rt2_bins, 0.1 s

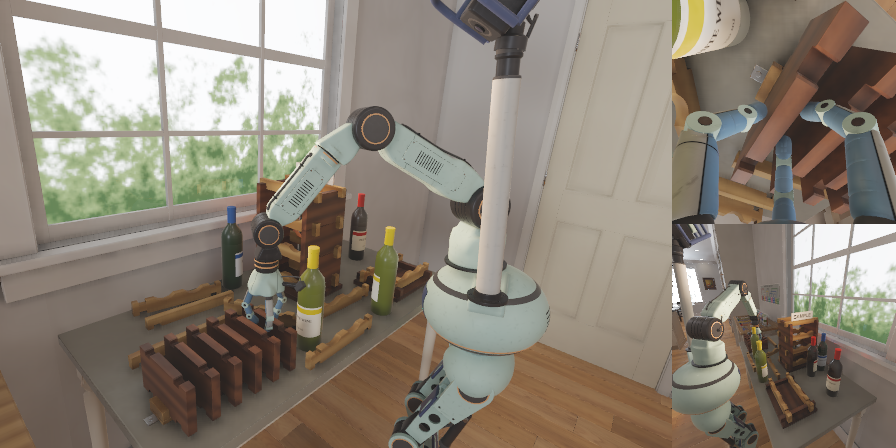R 426 358 111, 0 0 -100, 24 97 0, 38, tips 0 -28 146, 23 13 146, -23 13 146. Base. Camera -82 1073 663, 40 -87 -30, -90 -43 7

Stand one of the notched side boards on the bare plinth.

0 128 128 128 128 128 128 216 128 134 126 122 124 125 134 124 126 128 128 128
